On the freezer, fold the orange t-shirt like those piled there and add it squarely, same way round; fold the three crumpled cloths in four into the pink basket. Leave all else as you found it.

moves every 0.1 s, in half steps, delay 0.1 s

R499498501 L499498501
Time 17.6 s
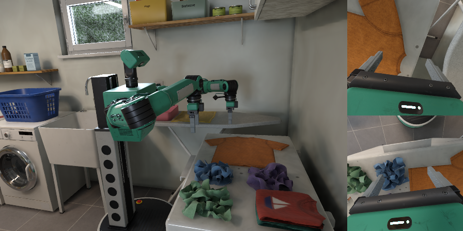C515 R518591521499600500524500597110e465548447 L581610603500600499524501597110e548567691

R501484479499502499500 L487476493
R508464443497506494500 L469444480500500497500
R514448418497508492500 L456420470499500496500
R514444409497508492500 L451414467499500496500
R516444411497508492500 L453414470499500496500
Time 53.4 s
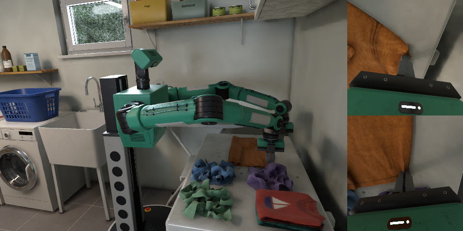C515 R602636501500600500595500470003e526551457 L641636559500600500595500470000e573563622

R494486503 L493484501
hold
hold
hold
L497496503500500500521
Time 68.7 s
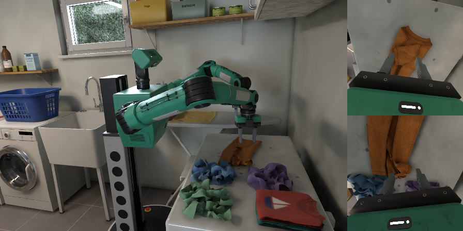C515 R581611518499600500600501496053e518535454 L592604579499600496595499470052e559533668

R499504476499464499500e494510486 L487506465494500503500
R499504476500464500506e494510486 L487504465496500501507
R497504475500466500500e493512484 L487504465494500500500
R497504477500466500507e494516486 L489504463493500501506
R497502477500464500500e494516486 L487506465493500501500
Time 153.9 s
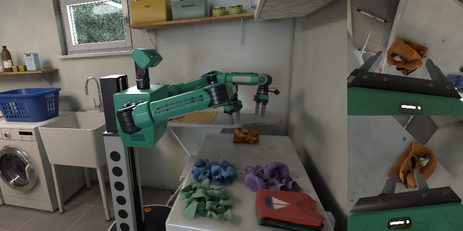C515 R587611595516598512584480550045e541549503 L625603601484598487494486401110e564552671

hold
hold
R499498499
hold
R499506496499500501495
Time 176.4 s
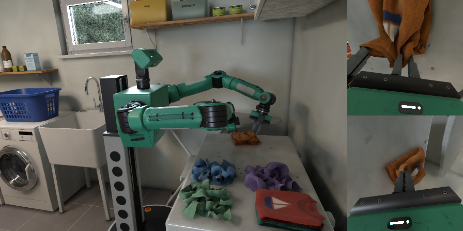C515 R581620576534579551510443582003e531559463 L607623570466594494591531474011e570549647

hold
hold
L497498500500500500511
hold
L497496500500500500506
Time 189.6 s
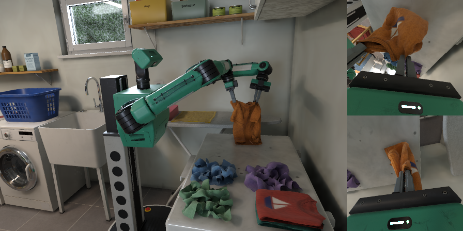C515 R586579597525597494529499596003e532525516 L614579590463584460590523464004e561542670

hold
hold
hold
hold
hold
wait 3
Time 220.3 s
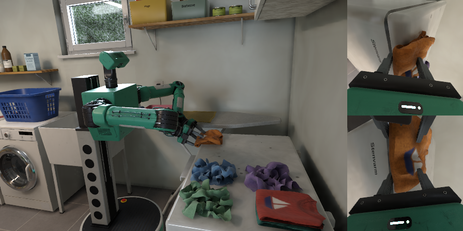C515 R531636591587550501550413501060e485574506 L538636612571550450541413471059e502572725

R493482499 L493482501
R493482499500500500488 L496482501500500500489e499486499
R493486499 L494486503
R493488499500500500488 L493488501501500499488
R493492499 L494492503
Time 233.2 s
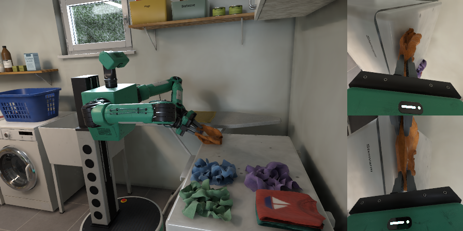C515 R530623591584554502554416500009e484564502 L537622614568554451545416470006e498562729

R518458493503500508500 L518458493504500507500e500458489
R520458492503500508500 L518458493503500508500e497462494
R518458493501500507500 L520458494501500507500e496462493
R520458494503498506500 L520456494501500507500
R523458492503500506500 L523458492501500507500
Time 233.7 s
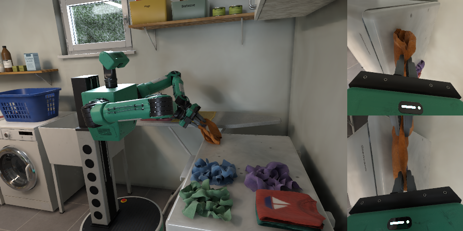C515 R535612589580560503560420498009e481556499 L542612613565560452551420469006e497551727

R527456487503500506500 L525458486501500507500
R528458486503500506500 L528458486503500506500
R527460487503500506500 L528458489503500506500
R527458487500500506500 L527458487503500506500
R527456487500500506500 L527456487503498506500
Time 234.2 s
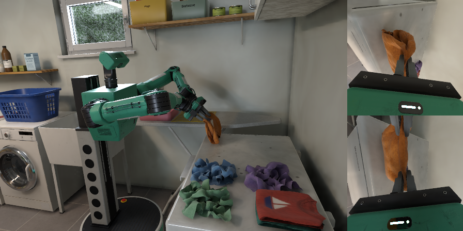C515 R543602587576564505565424496009e478551496 L550602610561564453555424467006e497542724

R527448479 L527448479
R525438469e482470482 L525438472e504458467
R527432465e479468482 L527432467500500500500e504458465
R525434463 L525434466e506462463
R523448455 L524448456e514470455
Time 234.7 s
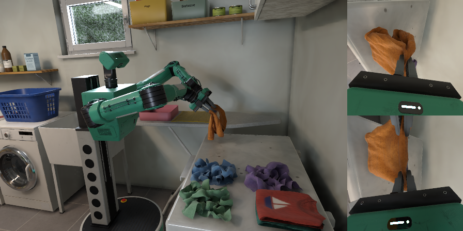C515 R550587580575566505566425496009e474543493 L557587604560566454557425467006e497532717

R521462445 L521462445e521476445
R520470435 L520470438e524480439
R518470436 L518470439e521482439
R517468438 L517468441e521484439
R517470443 L516470445e518488442
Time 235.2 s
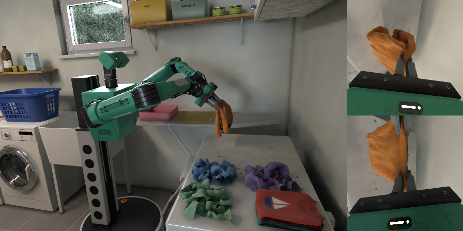C515 R556578566575566505566425496009e468541485 L563578589560566454557425466006e502525703

R508480463 L510480465e513494462
L503492486e506500483
Le503502497
hold
L496498501
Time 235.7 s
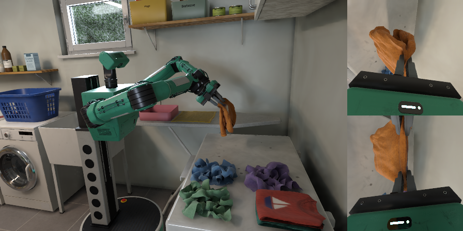C515 R558575560575566505566425496009e464540481 L565575583560566454557425467006e504523696

hold
hold
R497500500
hold
hold
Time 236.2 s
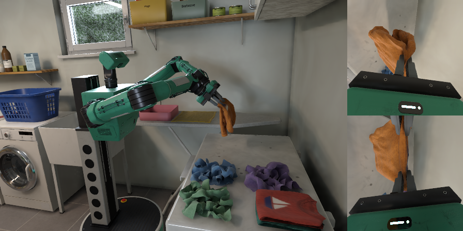C515 R558575560575566505566425496009e464540481 L565575583560566454557425467006e504523696

hold
hold
hold
hold
hold
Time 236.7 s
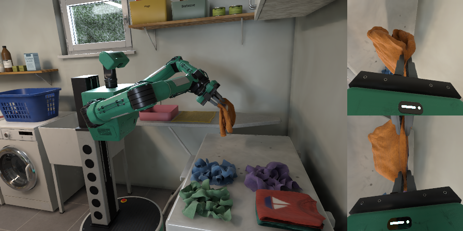C515 R558575560575566505566425496009e464540481 L565575583560566454557425467006e504523696

hold
hold
hold
hold
hold
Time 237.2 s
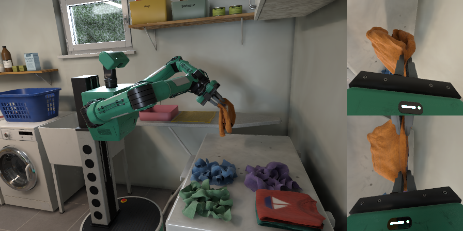C515 R558575560575566505566425496009e464540481 L565575583560566454557425467006e504523696

hold
hold
hold
hold
hold
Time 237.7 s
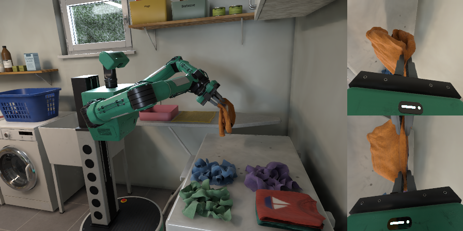C515 R558575560575566505566425496009e464540481 L565575583560566454557425467006e504523696

hold
hold
hold
hold
hold
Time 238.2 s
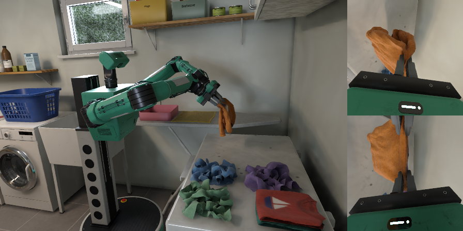C515 R558575560575566505566425496009e464540481 L565575583560566454557425467006e504523696

hold
hold
hold
hold
hold
hold
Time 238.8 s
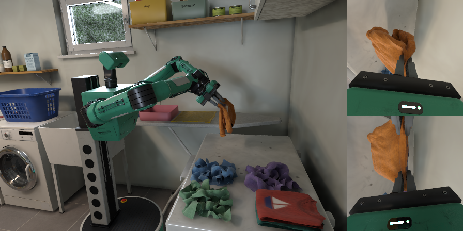C515 R558575560575566505566425496009e464540481 L565575583560566454557425467006e504523696

R497486466 L497488466
R496476431 L496476431
R493470408 L494472409e514482415
R493474408 L493474411e510484417
R496480414 L494480415e510492417
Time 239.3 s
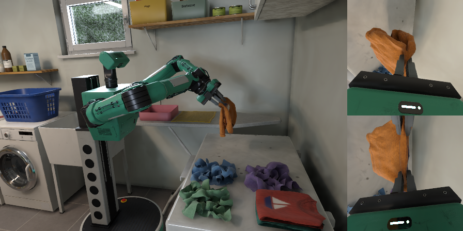C515 R558572548575566505566425496009e458541474 L565571571560566454557425466006e506520685

R496488417 L496488419e513502417
R496492417 L497494418e510504417
R497494421 L496494422e507506422
R497496449 L496494451e503506449
Le503504480
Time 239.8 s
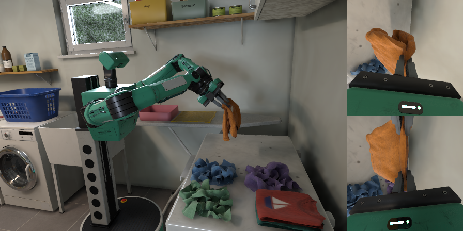C515 R557569526575566506566425496009e446544463 L564569549560566454557425466006e508519664

R497498506 L499498507
hold
hold
hold
hold
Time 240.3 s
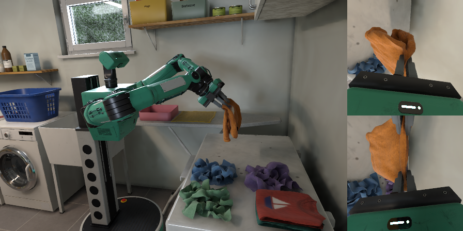C515 R557569524575566506566425496009e445545462 L564569547560566454557425467006e508519662

hold
hold
B501498500
B504492500
B507483500
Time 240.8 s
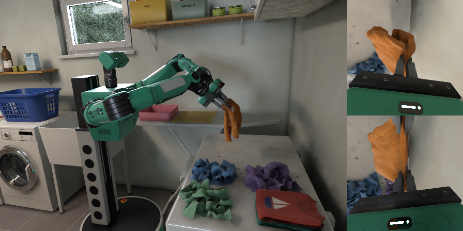C515 R557569524575566506566425496009e445545462 L564569547560566454557425467006e508519662

B511475500
R499500493 B515467500
B519459500
B522452500
B524447500
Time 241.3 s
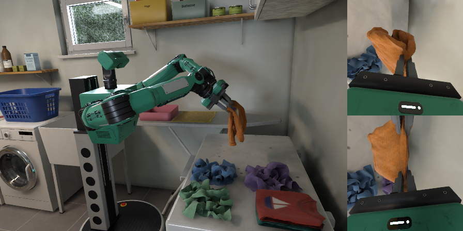C515 R560569509575566505566425496009e448545447 L567568532560566454557425467006e511519646

B526443500
B528439501
B529436500
B530434500
B530434500
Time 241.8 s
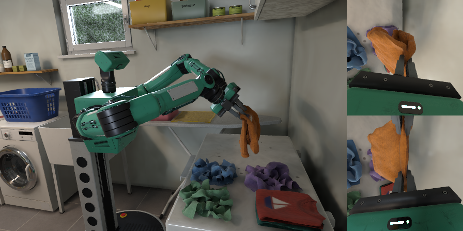C515 R566569476575566506566425496009e454545414 L573568499560566454557425467006e517519614

B530434500
B528436500
B527439500
B526444500
B524449500
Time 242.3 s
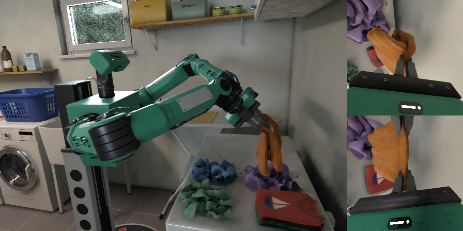C515 R573569439575566506566425496009e461545377 L580569462560566455557425467006e523519577

L500498506 B521454500
B517461500
B514468500
B511477500
B507485500
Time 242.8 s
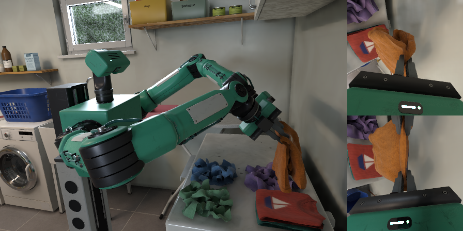C515 R577569414575566506566425496009e466545353 L585569437560566455557425466006e528519553

B503493500
hold
hold
hold
hold
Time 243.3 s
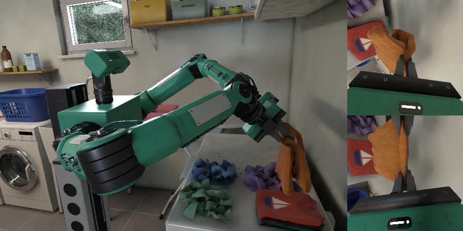C515 R578568411575566506566425496009e467545349 L585568434560566454557425467006e529519549

hold
R497498503
hold
hold
hold
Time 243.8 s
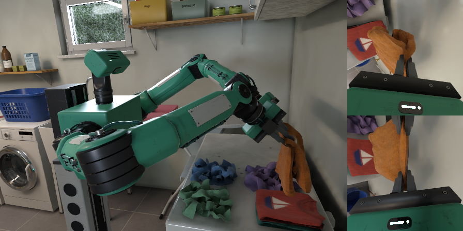C515 R578569411575566506566425496009e467545348 L585569433560566454557425467006e529519548

hold
hold
hold
hold
hold
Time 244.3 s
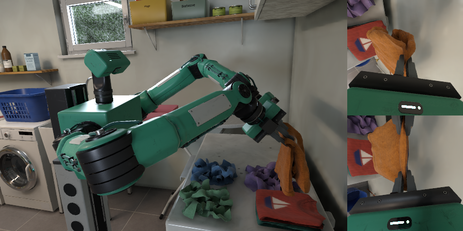C515 R578569411575566506566425496009e467545348 L585569433560566454557425467006e529519548

hold
hold
hold
hold
hold
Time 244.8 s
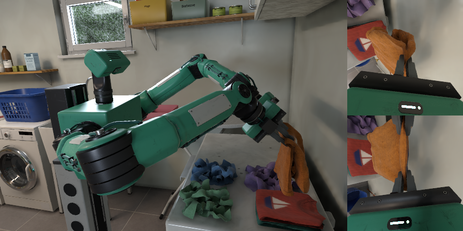C515 R578569411575566506566425496009e467545348 L585569433560566454557425467006e529519548

hold
hold
hold
hold
hold
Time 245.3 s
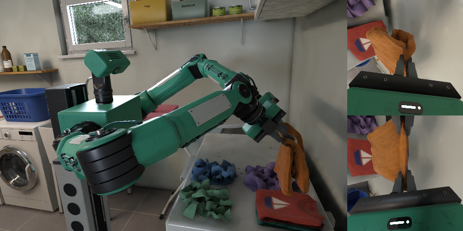C515 R578569411575566506566425496009e467545348 L585569433560566454557425467006e529519548

hold
hold
hold
hold
hold
R518504493 L518504496
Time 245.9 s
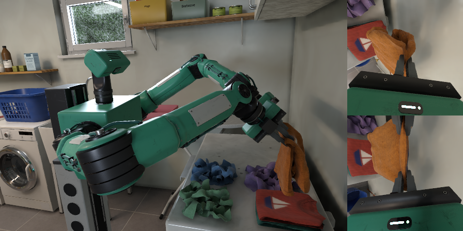C515 R578569411575566506566425496009e467545348 L585569433560566454557425467006e529519548

R540510486 L537512489
R550518482 L548518483
R550518482 L550516484
R547512482 L545514486e513528467
R544514484 L542514486
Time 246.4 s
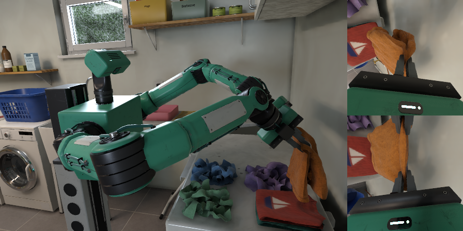C515 R589572406575566506566425496009e471547351 L596572429560566455558425467006e532525543

R541522487 L542520489
R541530487 L541530490
R540534489 L540534492
R535532490 L535534493
R521528496 L520530497
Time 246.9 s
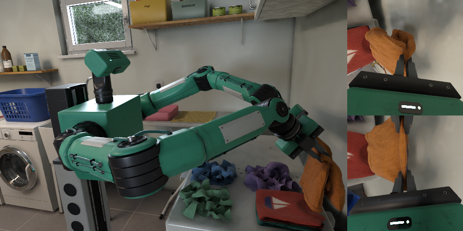C515 R600580402575566506566425496009e477551355 L607580426559566454557425467006e535533536

R506522500 L507524501
R497520503 L499520504e503512492
R494520503 L493520504e501508493
R487516504 L486516506
R476512507e494500494 L477512508
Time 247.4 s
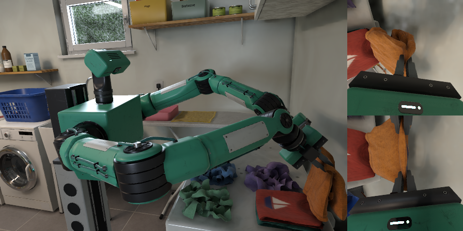C515 R602586402575566506566425496009e479555355 L609587425560566454557425467006e536537534

R470508510 L472508511
R469506511 L470506513
R470510510499500501500 L469510511
R470516510 L470516510500500503500
R470518510500500503500 L472518511
